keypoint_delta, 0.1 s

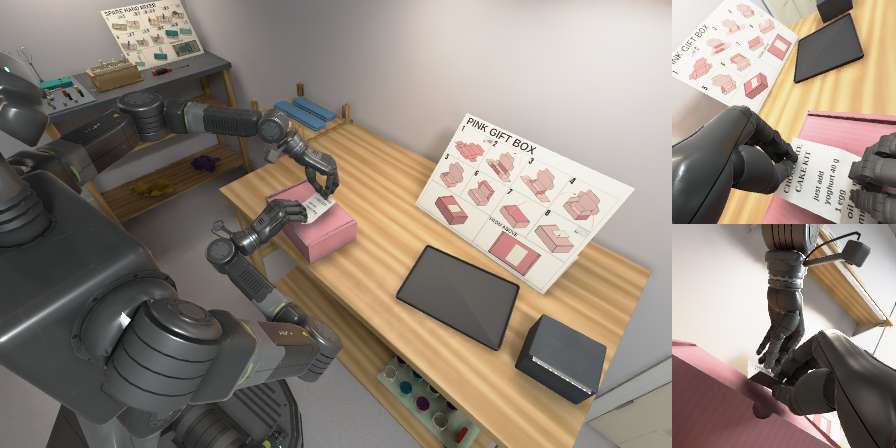R -103 612 637, 70 47 54, 36 -88 29, 0, tips 15 42 124, 21 52 124, 3 53 126, -13 49 121, -28 49 109. L -33 591 689, 11 99 -7, -98 12 16, 0, tips 13 -44 122, 22 -51 126, 4 -51 126, -12 -51 122, -28 -53 110. Base. Camera 1530, 0 72 70, 100 0 0

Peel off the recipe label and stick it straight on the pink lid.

R500500500499500500499500500t503512495i499493497m501491495r501499499l500500500 L505499503501500500501500500t502499500i501501500m500501499r500500500l500500500 B500500500
